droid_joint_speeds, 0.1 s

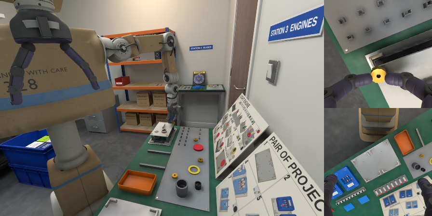R joints 134 -10 -91 85 -84 44 97, 284 10 1228, 0 0 -100, 0 100 0, 126, tips 0 -74 146, 0 74 147. L joints 7 102 -96 101 -2 1 -168, 14 607 846, -1 0 -100, 22 -97 0, 17, tips 0 18 130, 0 -16 131. Torso joints 603. Base. Camera 674 -28 1287, -72 60 -34, 66 75 -7

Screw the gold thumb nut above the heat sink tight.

[0.00, 0.00, 0.00, 0.00, 0.00, 0.00, 0.00, 0.00, 0.000, 0.000, 0.000, 0.000, 0.000, 0.000, 0.00, 0.00, 0.00, 0.00, 0.00, 0.00, 0.00, 0.98, 0.000, 0.049, 0.032, 0.000, -0.080, 0.058, 0.000, 0.000, 0.000, 0.00]
